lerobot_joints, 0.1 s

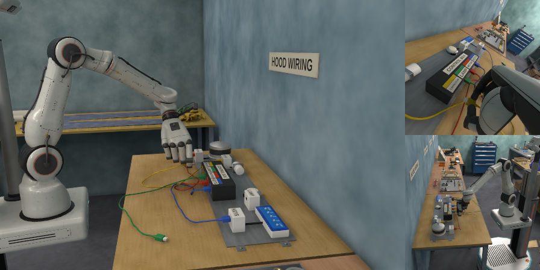R joints -21 13 109 -64 87 110, 564 40 43, 15 -1 -99, -8 -100 0, 3, tips 24 48 154, 26 81 156, 9 64 90, -14 61 80, -32 59 73. Torso joints 411. Base. Camera 251 -1172 483, 29 93 -24, 95 -30 -2
{"j1.pos": -21.2, "j2.pos": 13.4, "j3.pos": 108.6, "j4.pos": -63.6, "j5.pos": 87.3, "j6.pos": 109.7, "grip.pos": 2, "thumb_x.pos": 24.1, "thumb_y.pos": 48.4, "thumb_z.pos": 154.1, "index_x.pos": 25.8, "index_y.pos": 81.4, "index_z.pos": 156.5, "middle_x.pos": 9.2, "middle_y.pos": 63.9, "middle_z.pos": 89.6, "ring_x.pos": -14.2, "ring_y.pos": 61.0, "ring_z.pos": 79.5, "little_x.pos": -31.5, "little_y.pos": 59.2, "little_z.pos": 72.6, "t1.pos": 411.2, "forward.pos": 0.0, "left.pos": 0.0, "turn_left.pos": 0.0}

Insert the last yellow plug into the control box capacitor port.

{"j1.pos": -19.4, "j2.pos": 17.2, "j3.pos": 105.9, "j4.pos": -64.1, "j5.pos": 89.5, "j6.pos": 111.4, "grip.pos": 0, "thumb_x.pos": 27.1, "thumb_y.pos": 65.8, "thumb_z.pos": 146.0, "index_x.pos": 29.0, "index_y.pos": 63.5, "index_z.pos": 146.3, "middle_x.pos": 9.2, "middle_y.pos": 63.5, "middle_z.pos": 90.0, "ring_x.pos": -14.3, "ring_y.pos": 61.3, "ring_z.pos": 79.1, "little_x.pos": -31.0, "little_y.pos": 59.1, "little_z.pos": 72.6, "t1.pos": 411.2, "forward.pos": 0.0, "left.pos": 0.0, "turn_left.pos": 0.0}
